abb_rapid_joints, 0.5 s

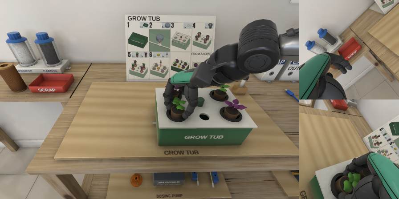R joints -37 119 58 129 89 -50 37, 455 -118 121, -1 3 -100, 84 55 1, 34, tips 14 20 125, 25 69 126, 7 69 125, -10 42 58, -22 41 52. L joints 93 90 -51 113 93 -84 15, 458 381 233, 0 1 -100, -99 17 0, 68, tips 15 -5 124, 24 -88 126, 6 -88 125, -10 -40 66, -22 -39 59. Torso joints 194. Base. Head -6 29. Camera 173 -9 391, 77 -9 -63, -10 -100 2
T_ROB_R: MoveAbsJ [-37.4,118.7,58.4,128.8,88.7,-50.4,36.5], vmax, fine, tool0;
T_ROB_R: g_MoveTo 33.9;
T_ROB_R: Set_thumb [14.5,20.1,124.5];
T_ROB_R: Set_index [25.1,68.8,126.3];
T_ROB_R: Set_middle [6.5,69.4,125.4];
T_ROB_R: Set_ring [-9.6,41.8,57.6];
T_ROB_R: Set_little [-21.5,40.7,52.5];
T_ROB_L: MoveAbsJ [93.3,89.5,-50.8,112.9,92.7,-83.6,14.6], vmax, fine, tool0;
T_ROB_L: g_MoveTo 67.9;
T_ROB_L: Set_thumb [15.0,-5.3,124.3];
T_ROB_L: Set_index [24.1,-88.3,125.7];
T_ROB_L: Set_middle [6.1,-88.1,125.2];
T_ROB_L: Set_ring [-10.2,-39.9,65.7];
T_ROB_L: Set_little [-21.7,-39.1,59.4];
Set_torso [193.8];
Set_base [0.0,0.0,0.0];
Set_head [-5.6,28.6];

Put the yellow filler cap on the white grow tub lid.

T_ROB_R: MoveAbsJ [-37.3,118.7,58.5,128.9,88.8,-50.5,36.6], vmax, fine, tool0;
T_ROB_R: g_MoveTo 51.1;
T_ROB_R: Set_thumb [15.4,13.7,124.5];
T_ROB_R: Set_index [24.1,80.3,125.3];
T_ROB_R: Set_middle [6.5,79.7,125.4];
T_ROB_R: Set_ring [-9.6,40.0,64.2];
T_ROB_R: Set_little [-21.7,40.1,57.6];
T_ROB_L: g_MoveTo 67.8;
T_ROB_L: Set_thumb [15.0,-5.7,124.3];
T_ROB_L: Set_index [24.1,-88.4,125.7];
T_ROB_L: Set_middle [6.1,-87.5,125.2];
T_ROB_L: Set_ring [-10.2,-39.8,65.7];
T_ROB_L: Set_little [-21.4,-39.1,59.5];
Set_base [0.0,0.2,0.0];
